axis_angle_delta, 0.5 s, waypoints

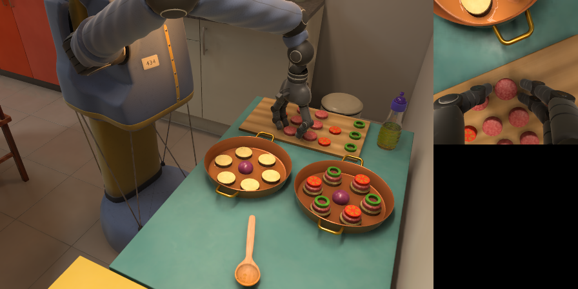R 670 80 34, 0 0 -100, -97 26 0, 52, tips 0 -38 176, 15 37 178, -15 36 178. Base. Camera 1136 -894 729, -51 63 -59, 78 62 0

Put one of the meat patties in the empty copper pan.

position: 0.0 0.0 -0.2; rotation: -0.64 -0.73 -0.24 0.2; gripper: 4.3; thumb: 0.0 0.5 0.0; index: 0.0 -0.4 0.0; middle: 0.0 -0.4 0.0
base: 0.0 0.0 0.0
